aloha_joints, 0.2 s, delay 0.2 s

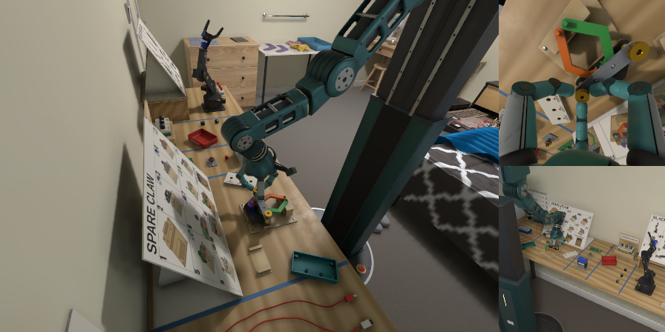R joints 1 32 40 -5 -113 -9, 460 -14 58, -1 1 -100, 99 13 0, 25, tips 0 -21 136, 19 11 136, -17 10 136. Torso joints 835. Base. Camera 724 394 565, -38 -67 -64, -89 46 5
[0.016, 0.563, 0.706, -0.092, -1.965, -0.157, 0.17, 0.000, -0.021, 0.136, 0.019, 0.011, 0.136, -0.017, 0.010, 0.136, 0.835, 0.000, 0.000, 0.000]

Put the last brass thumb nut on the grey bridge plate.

[-0.105, 0.433, 0.938, -0.531, -1.837, -0.889, 0.16, 0.000, -0.021, 0.136, 0.018, 0.010, 0.136, -0.014, 0.009, 0.134, 0.835, 0.000, 0.000, 0.000]
